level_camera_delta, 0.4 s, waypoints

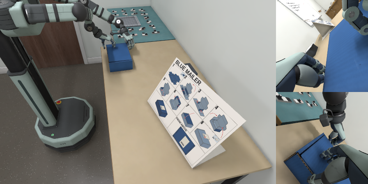R -217 640 1103, 3 100 0, 95 -3 30, 55, tips 13 12 107, 17 77 107, 3 82 106, -11 79 102. L -58 668 1135, 19 95 -24, -60 30 74, 0, tips 12 -37 103, 18 -44 105, 4 -42 105, -10 -42 102. Base. Camera 1511, 1 71 70, 100 -1 0

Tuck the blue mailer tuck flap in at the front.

R485509496499500501523t500483498i500508498m501502499r500505500 L500500500500500500500t501498499i499502499m500502499r500500500 B500500500
